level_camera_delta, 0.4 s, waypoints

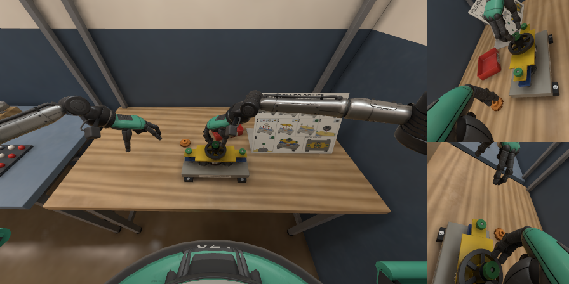R 11 422 373, 2 100 -1, -89 2 46, 35, tips 15 21 124, 24 72 125, 7 71 125, -10 40 66, -22 39 60. L -265 409 359, 0 100 0, -83 0 -56, 96, tips 15 12 123, 24 -105 124, 6 -106 125, -10 -40 66, -22 -39 60. Base. Head 0 47. Camera 604, 0 75 66, 100 0 0

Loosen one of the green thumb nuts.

R499499500501579500499t500500500i500500500m500500500r500500500l500500500 Lt500500500i500500500m500500500r500500500l500500500 B500500500 E500499
